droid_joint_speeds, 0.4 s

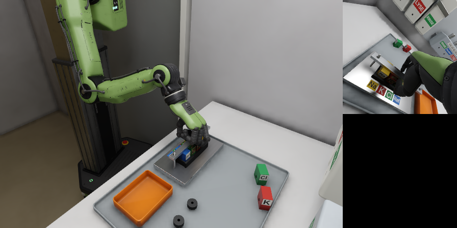R joints 16 18 101 -81 14, 557 -313 65, -1 -16 -99, 96 -28 4, 15, tips 17 26 106, 17 68 107, 6 43 74, -10 40 66. Torso joints 716. Camera 712 -829 537, -33 76 -56, 92 39 0

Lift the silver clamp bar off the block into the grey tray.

[0.00, 0.00, 0.00, 0.00, 0.00, 0.94, 0.001, 0.008, 0.000, 0.002, -0.016, 0.000, 0.000, 0.000, 0.000, 0.000, 0.000, 0.000, 0.000]
